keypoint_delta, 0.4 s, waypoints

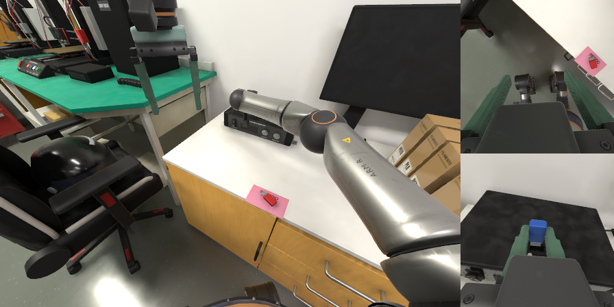R 129 308 696, 43 40 81, 89 -5 -45, 23. L -117 154 334, 0 100 0, 97 0 25, 80. Camera 468, 0 66 75, 100 0 0

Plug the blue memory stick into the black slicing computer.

R501501503521497491480501511 L500500500
